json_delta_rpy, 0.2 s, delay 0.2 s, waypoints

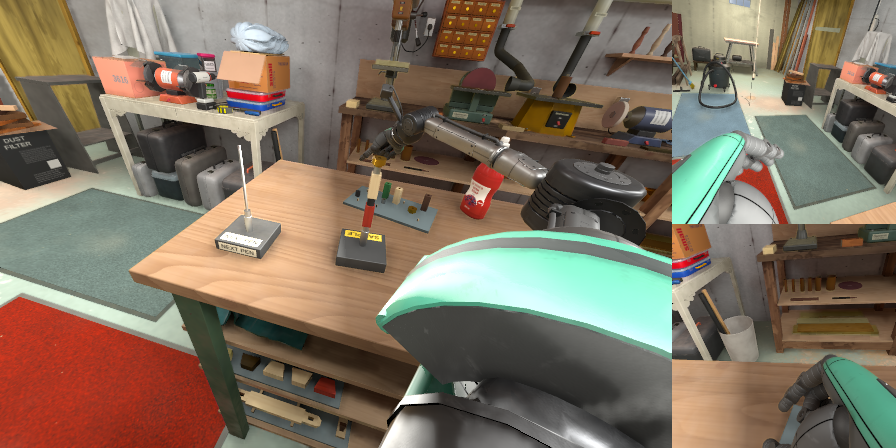R 479 -727 1079, 64 17 -75, 25 -97 -1, 17, tips 15 24 124, 15 69 126, 7 44 74, -10 40 66, -21 39 60. L 448 54 1235, 38 -65 -66, -91 -38 -15, 96, tips 15 12 123, 21 -106 124, 4 -106 125, -13 -107 122, -28 -104 102. Base. Head -52 30. Camera 109 -71 1320, 47 -68 -56, -78 -62 9

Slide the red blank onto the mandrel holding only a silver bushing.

{"right": {"position": {"x": -7.3, "y": -81.0, "z": -54.9}, "rotation": {"roll": -0.1, "pitch": 0.1, "yaw": -0.8}, "grip": 0.17, "thumb": {"thumb_x": 0.5, "thumb_y": 0.6, "thumb_z": -0.1}, "index": {"index_x": -0.1, "index_y": -0.2, "index_z": -0.1}, "middle": {"middle_x": 0.0, "middle_y": 0.1, "middle_z": 0.2}, "ring": {"ring_x": 0.0, "ring_y": 0.0, "ring_z": 0.1}, "little": {"little_x": 0.5, "little_y": -0.2, "little_z": 0.1}}, "left": {"position": {"x": 0.1, "y": 0.0, "z": -0.2}}, "base": {"forward": 0.0, "left": -0.2, "turn_left": 0.0}, "head": {"pan": 0.1, "tilt": 0.0}}
